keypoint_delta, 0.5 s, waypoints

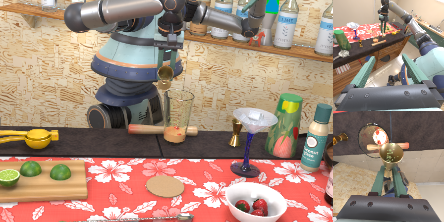R 35 393 1220, 1 98 19, -100 0 1, 21. L 268 223 1621, -57 45 -69, -82 -32 47, 80. Camera 576, 4 38 92, 100 -10 0

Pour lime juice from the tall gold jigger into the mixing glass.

R461514504474500408516500409 L500500500
